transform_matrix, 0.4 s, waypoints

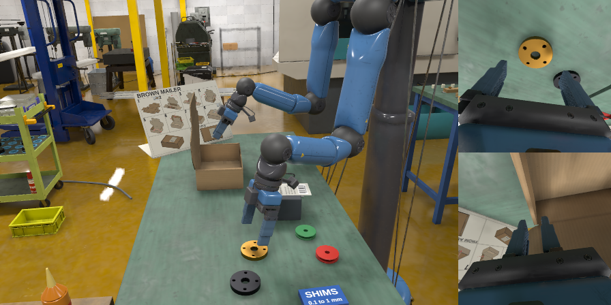R 523 -134 124, 54 -1 -84, 2 100 0, 25. L 437 470 72, 25 8 -97, -30 95 0, 93. Base. Camera 521 1251 616, -3 -92 -38, -100 5 -4
right matrix: -0.840 0.015 0.543 0.523 0.010 1.000 -0.012 -0.134 -0.543 -0.004 -0.840 0.124; gripper: 0.025
left matrix: -0.920 -0.302 0.249 0.437 -0.292 0.953 0.077 0.470 -0.260 -0.002 -0.966 0.072; gripper: 0.093
base: 0.000 0.000 0.000

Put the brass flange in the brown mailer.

right matrix: -0.840 0.015 0.542 0.523 0.011 1.000 -0.012 -0.135 -0.543 -0.004 -0.840 0.124
left matrix: -0.921 -0.302 0.248 0.438 -0.291 0.953 0.081 0.469 -0.261 0.002 -0.965 0.017
